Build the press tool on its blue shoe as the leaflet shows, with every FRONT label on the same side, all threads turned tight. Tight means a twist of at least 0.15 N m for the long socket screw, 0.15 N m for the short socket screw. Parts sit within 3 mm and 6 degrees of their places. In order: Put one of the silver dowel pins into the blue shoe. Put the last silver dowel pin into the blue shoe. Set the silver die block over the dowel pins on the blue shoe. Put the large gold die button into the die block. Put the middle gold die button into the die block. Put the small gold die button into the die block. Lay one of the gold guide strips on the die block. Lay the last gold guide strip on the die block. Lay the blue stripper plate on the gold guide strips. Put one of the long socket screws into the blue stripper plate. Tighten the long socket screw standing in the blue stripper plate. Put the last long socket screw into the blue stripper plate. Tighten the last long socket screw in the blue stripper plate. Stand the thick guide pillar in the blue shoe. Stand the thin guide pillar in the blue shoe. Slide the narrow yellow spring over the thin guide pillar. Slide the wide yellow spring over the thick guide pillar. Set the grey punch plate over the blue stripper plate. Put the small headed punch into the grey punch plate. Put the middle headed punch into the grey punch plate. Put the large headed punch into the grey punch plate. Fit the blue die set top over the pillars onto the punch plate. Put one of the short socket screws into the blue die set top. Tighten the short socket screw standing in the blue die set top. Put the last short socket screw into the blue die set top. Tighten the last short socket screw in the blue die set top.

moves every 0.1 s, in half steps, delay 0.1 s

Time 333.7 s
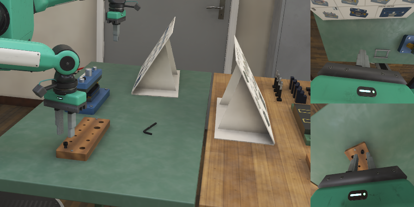C520 R446632536500600500408500540026e360562505 L464604736500600500473500404000e414557815

hold
hold
hold
R496508502
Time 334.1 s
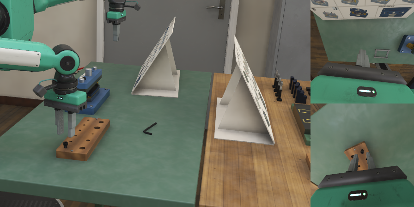C520 R446632536500600500408500540026e360562505 L464604736500600500473500404000e414557815

R496518502e504510498
R496524502
R498524500
R498522500
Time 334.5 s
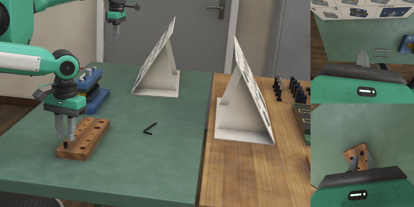C520 R446637536500600500408500540026e360563505 L464604736500600500473500404000e414557815

R498516502
R498508502
hold
hold
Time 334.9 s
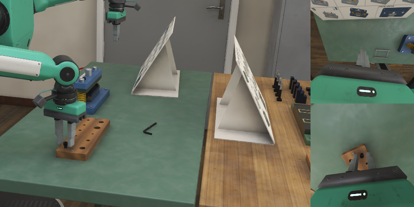C520 R446639536500600500408500540026e361563505 L464604736500600500473500404000e414557815

R498498502498500500474
hold
hold
hold
